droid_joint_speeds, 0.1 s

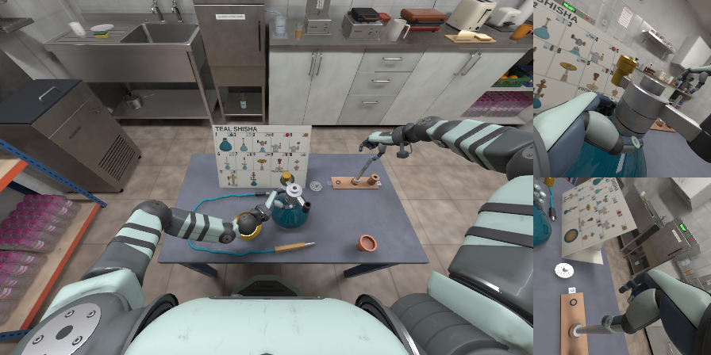R joints 122 42 10 67 -8 -39 -69, 597 -391 947, -1 1 -100, 78 63 0, 30, tips 12 10 104, 13 69 105, 5 36 62, -8 34 55. L joints 60 23 57 97 -46 24 -39, 452 -98 847, 9 -97 -22, -100 -9 0, 50, tips 14 -11 104, 17 -70 106, 4 -76 105, -10 -85 102. Torso joints 737. Base. Head 0 55. Camera 127 -2 1459, 57 0 -82, 0 -100 0

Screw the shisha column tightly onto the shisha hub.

[-0.31, 0.07, 0.12, -0.55, -0.09, -0.24, 0.05, 0.62, 0.000, 0.000, 0.000, 0.000, 0.000, 0.000, 0.000, 0.000, 0.000, 0.000, 0.000, 0.000, 0.00, 0.01, 0.00, 0.01, -0.01, 0.00, 0.00, 0.56, 0.000, 0.000, 0.000, 0.000, 0.000, 0.000, 0.000, 0.000, 0.000, 0.000, 0.000, 0.000, 0.000, 0.000, 0.000, 0.00, 0.00, 0.00]
